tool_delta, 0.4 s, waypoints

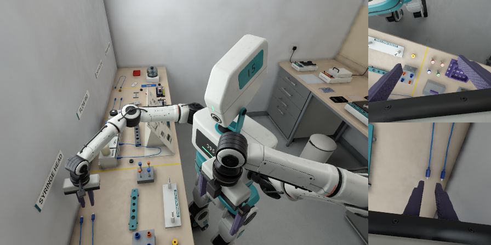R -417 862 474, -11 99 -3, -95 -11 -29, 26. L 108 576 299, 0 100 0, 57 0 -82, 128. Base. Camera 985, 1 63 78, 100 -2 0

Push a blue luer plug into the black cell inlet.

R510508500499500501500 L500500500500500500500 B500500500
